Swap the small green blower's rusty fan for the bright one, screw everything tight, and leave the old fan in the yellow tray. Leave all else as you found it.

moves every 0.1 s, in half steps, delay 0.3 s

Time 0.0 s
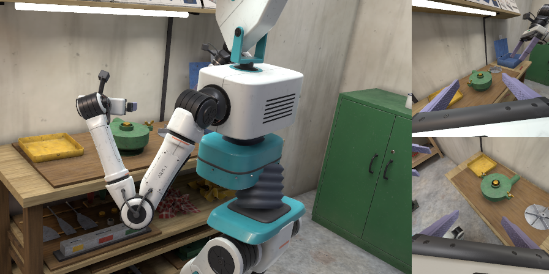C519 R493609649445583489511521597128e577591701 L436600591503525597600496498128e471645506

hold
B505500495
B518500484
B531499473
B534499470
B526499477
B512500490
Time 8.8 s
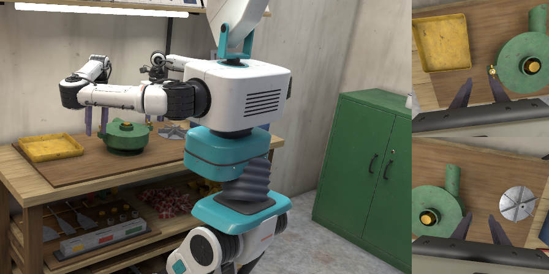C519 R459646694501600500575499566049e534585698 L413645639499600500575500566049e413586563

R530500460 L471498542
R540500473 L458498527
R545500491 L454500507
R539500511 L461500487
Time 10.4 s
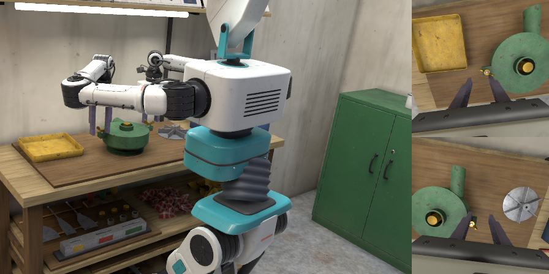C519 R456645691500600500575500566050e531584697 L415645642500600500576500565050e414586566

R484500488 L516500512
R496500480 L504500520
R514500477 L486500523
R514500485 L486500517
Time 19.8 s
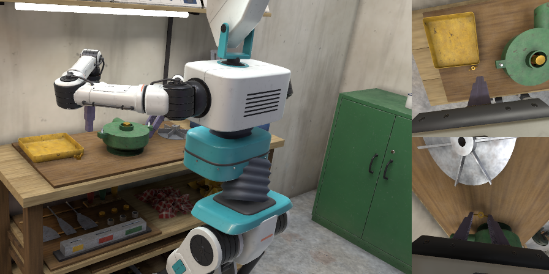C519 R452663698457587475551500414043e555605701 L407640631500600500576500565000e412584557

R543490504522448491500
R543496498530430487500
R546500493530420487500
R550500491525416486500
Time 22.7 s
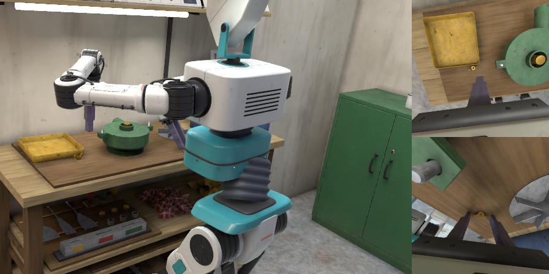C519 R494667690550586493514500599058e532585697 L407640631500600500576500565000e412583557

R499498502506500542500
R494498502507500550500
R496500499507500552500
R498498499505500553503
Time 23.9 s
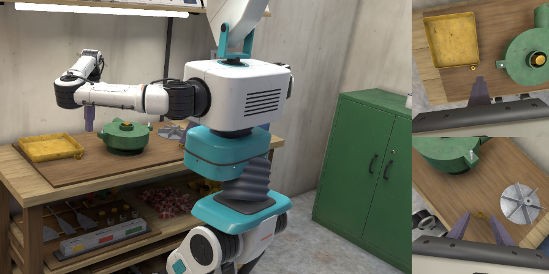C519 R493661690460591507515499599061e591583706 L407640631500600500576500565000e412583557

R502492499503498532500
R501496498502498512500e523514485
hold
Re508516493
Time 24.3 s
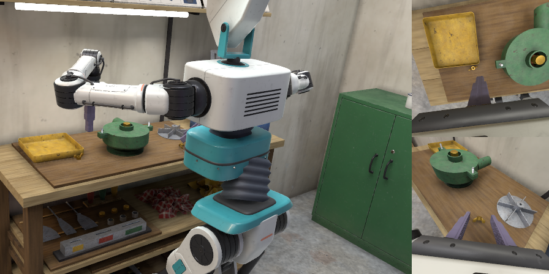C519 R493658690428569511515500599061e610586698 L407640631500600500576500565000e412583557

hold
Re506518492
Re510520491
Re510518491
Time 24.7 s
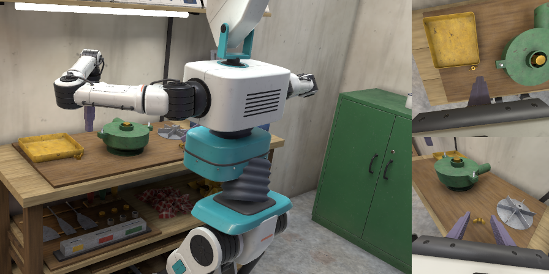C519 R493657690424564511514500599061e614589696 L407640631500600500576500565000e412584557

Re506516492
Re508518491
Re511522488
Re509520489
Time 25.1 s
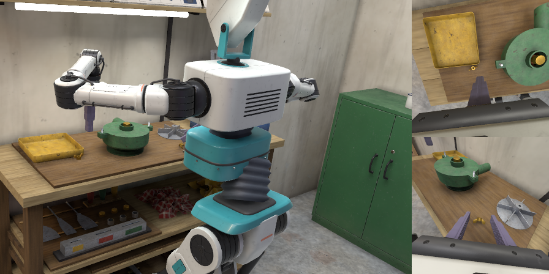C519 R493658690424565511514500599061e615592694 L407640631500600500576500565000e412584557

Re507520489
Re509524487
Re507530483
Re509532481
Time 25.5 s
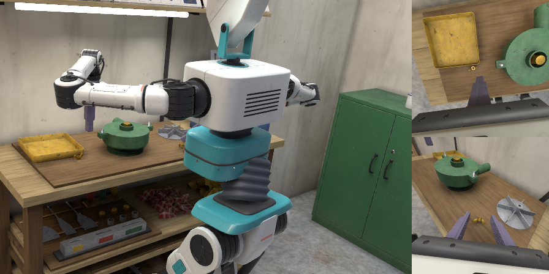C519 R493658690424565511514500599061e617597692 L407640631500600500576500565000e412584557

Re506534479
Re507540475
Re505548469
Re504550465
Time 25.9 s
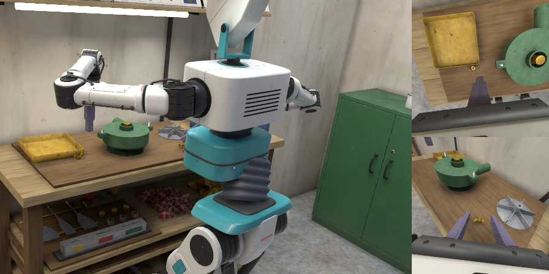C519 R493658690424565511514500599061e618603688 L407640631500600500576500565000e412584557

Re501552462
Re498558457
Re494562452
Re489564449
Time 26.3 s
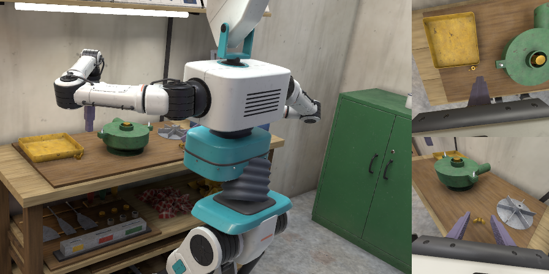C519 R493658690424565511514500599061e620612682 L407640631500600500576500565000e412584557

Re481564445
R500498500503500510500e494548439
R502494499504500526500e528516433
R504492499506500534500
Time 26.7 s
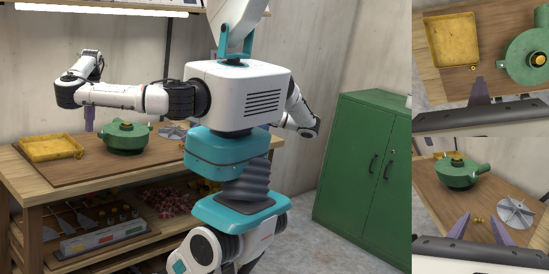C519 R493658690424564511514500599061e618626672 L407640631500600500576500565000e412584557

R502490499505500530500
R502494501503502518500
R501498502502502508500
R500498500
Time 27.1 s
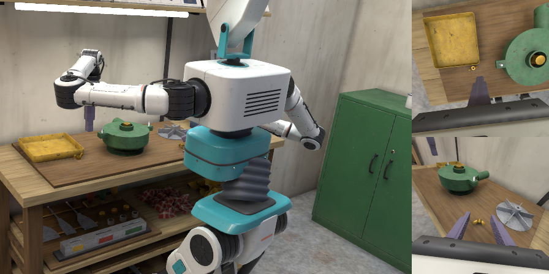C519 R494657689415551512514500599061e622630658 L407640631500600500576500565000e412584557

hold
hold
R494520500500498500497
R488538502500496500495
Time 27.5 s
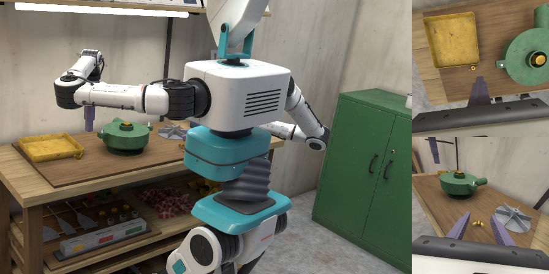C519 R494656690411544513515500599061e625629656 L407640631500600500576500565000e412584557

R488540502500496500500
R490536501
R494526502
R498516501
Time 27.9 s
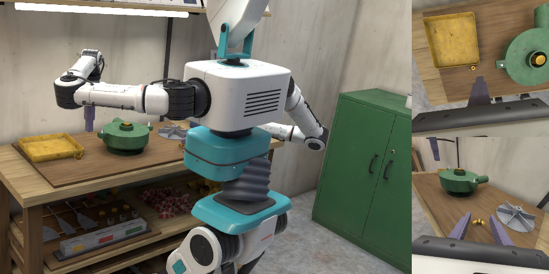C519 R492661690411544512513500599056e624630657 L407640631500600500576500565000e412584557

R502508499500498500500
hold
R500500500
R498500501500500500495
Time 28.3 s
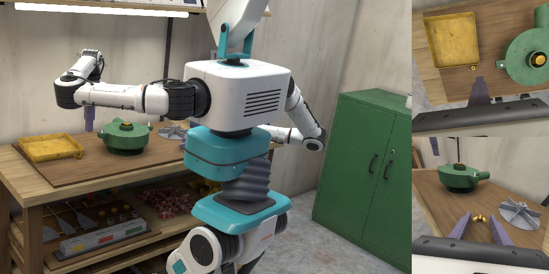C519 R491666690411544511512500599056e622631657 L407640631500600500576500565000e412584557

hold
R500500500
hold
hold
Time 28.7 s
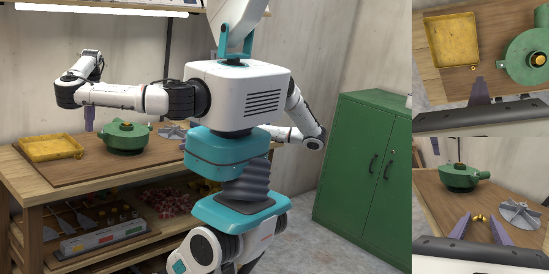C519 R491666690411544510511500599056e622630658 L407640631500600500576500565000e412584557

R500500500500500500495
hold
R500500500500500500495
hold
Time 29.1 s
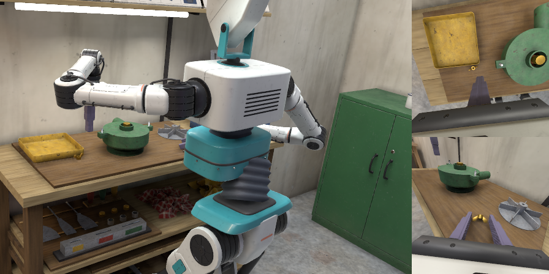C519 R491666690411544510511500599046e622630658 L407640631500600500576500565000e412584557

R500500500500500500495
hold
R500498500500500500495
hold
R500492500
R500484500
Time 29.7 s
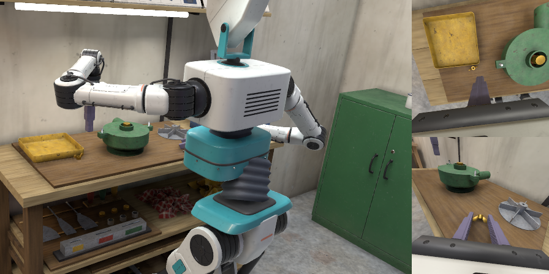C519 R491666690411544510511500599043e622630658 L407640631500600500576500565000e412584557

R500478500
R500478500
R500488500
hold
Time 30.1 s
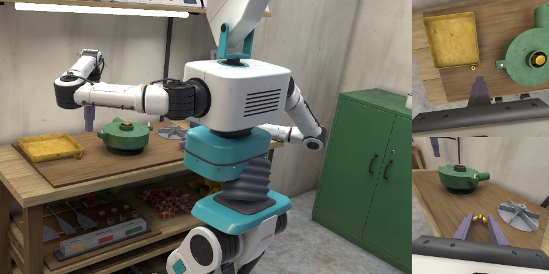C519 R491664690411544510511500599043e623630658 L407640631500600500576500565000e412584557

hold
R496478499
R492462500506498498500
R488470502532484495500
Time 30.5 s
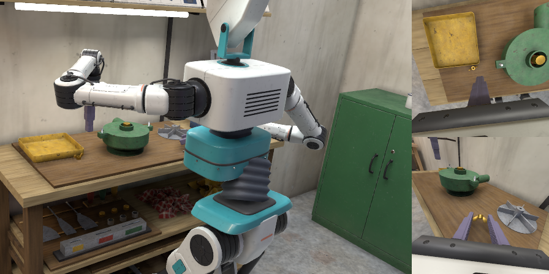C519 R491661690411544510511500599043e623630658 L407640631500600500576500565000e412584557

R488482502558470491500
R486490502576462488500
R484494501584456487500e494460562
R480494502586454487500e488458564
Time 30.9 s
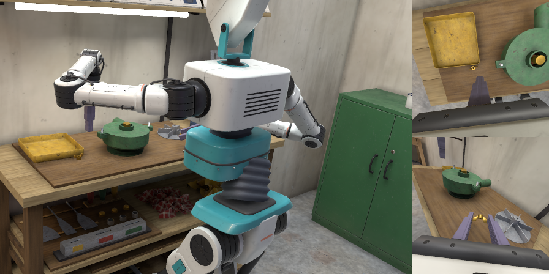C519 R489655690411544510503483598043e622629661 L407640631500600500576500565000e412584557

R480496502586454487500e484464557
R480496502586454487500e479468550
R480496502586454487500e476470547
R478496502586454487500
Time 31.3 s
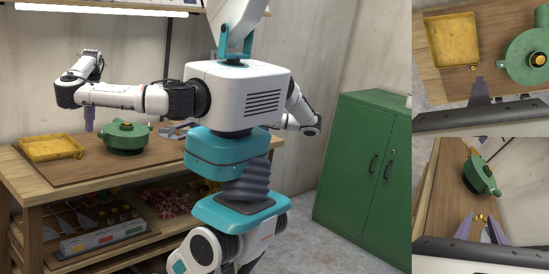C519 R485654691412546510470429564043e620622674 L407640631500600500576500565000e412584557

R478496502584452487500
R480496504583452486500
R480496502585452485500
R478496502586452487500
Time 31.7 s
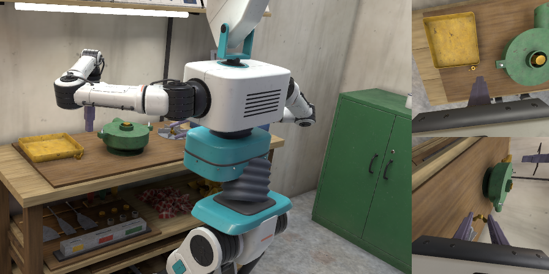C519 R480653691413548511451413493043e615616684 L407640631500600500576500565000e412584557

R478496502584452487500
R480496502582452488500
R482498501576454488500
R486506502560464490500
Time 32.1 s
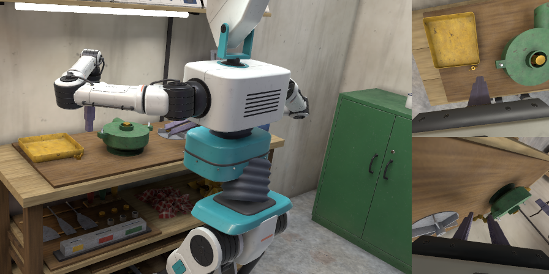C519 R476652692414550511460446426043e609611691 L407640631500600500576500565000e412584557

R490516501542474494500
R494530500522486496500
R498544501
R500546500
